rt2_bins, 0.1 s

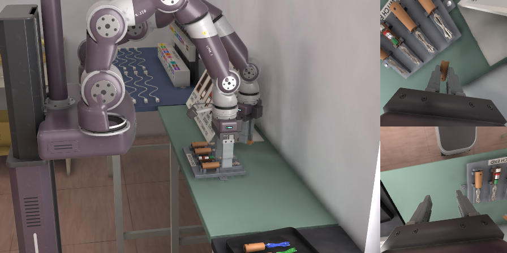R 378 -187 102, 0 0 -100, -2 100 0, 60. L 506 30 65, -1 1 -100, 75 66 0, 19. Base. Camera 34 -1517 722, 17 92 -36, 98 -18 0

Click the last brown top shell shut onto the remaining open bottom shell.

0 128 128 128 128 128 128 93 119 125 128 129 129 88 212 128 128 128
